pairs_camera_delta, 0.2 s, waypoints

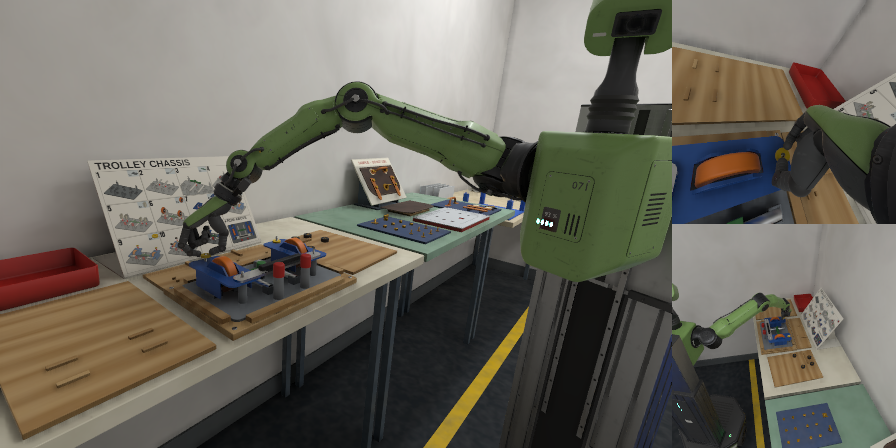R -294 75 826, 6 99 15, -97 9 -21, 7, tips 18 30 107, 18 61 108, 6 44 65, -10 42 57. Base. Camera 383, 6 -96 -26

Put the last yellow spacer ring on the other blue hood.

position x=-1 y=+0 z=-1 rotation rx=-0.1 ry=-0.1 rz=+0.0 grip=-7 thumb thumb_x=-1 thumb_y=+4 thumb_z=-3 index index_x=+1 index_y=-5 index_z=-2 middle middle_x=+0 middle_y=+0 middle_z=+0 ring ring_x=+0 ring_y=-1 ring_z=+1 | base forward=+0 left=+0 turn_left=+0.0
